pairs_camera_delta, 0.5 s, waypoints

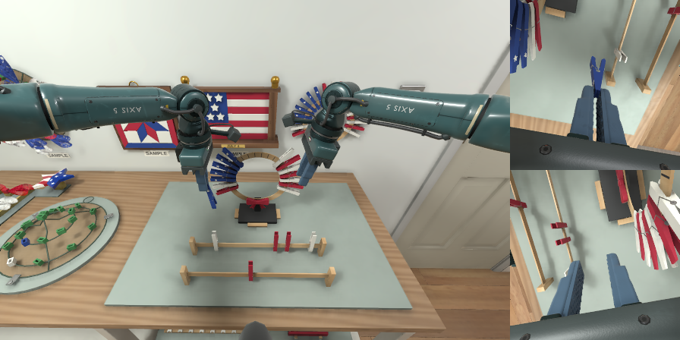R 124 17 544, -24 77 59, 2 -60 80, 28. L -130 37 531, -1 80 59, -1 59 -80, 6. Base. Camera 1434, 0 -80 -60

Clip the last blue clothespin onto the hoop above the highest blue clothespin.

R: position x=-18 y=+100 z=+0 rotation rx=+0.0 ry=+10.5 rz=-14.8 | L: position x=+29 y=-115 z=+7 rotation rx=-0.3 ry=+9.2 rz=-12.4 grip=-6 | base forward=+0 left=+0 turn_left=+0.0
